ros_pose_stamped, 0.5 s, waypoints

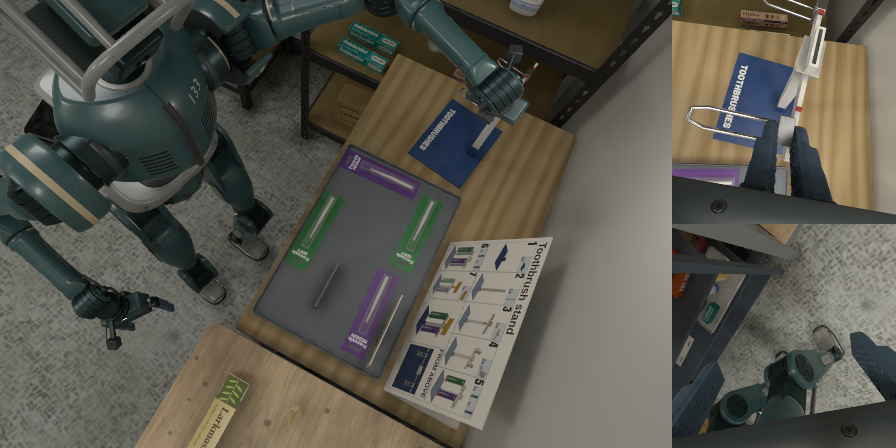R 165 -310 756, 26 19 -94, -45 -84 -30, 110. L 545 498 1182, -1 55 -84, 100 5 2, 12. Base. Camera 596 -206 2002, -16 31 -94, 78 62 7
right_pose: {position: {x: 0.1647, y: -0.3100, z: 0.7559}, orientation: {x: -0.954, y: 0.250, z: -0.105, w: 0.129}}
right_gripper: {position: 0.1100}
left_pose: {position: {x: 0.5449, y: 0.4980, z: 1.1824}, orientation: {x: -0.657, y: -0.697, z: -0.205, w: 0.201}}
left_gripper: {position: 0.0121}
base: {forward: 0.0000, left: 0.0000, turn_left: 0.000}

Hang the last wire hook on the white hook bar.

right_pose: {position: {x: 0.1649, y: -0.3101, z: 0.7556}, orientation: {x: -0.954, y: 0.251, z: -0.105, w: 0.129}}
left_pose: {position: {x: 0.5470, y: 0.5146, z: 1.1806}, orientation: {x: -0.674, y: -0.678, z: -0.210, w: 0.204}}
left_gripper: {position: 0.0000}
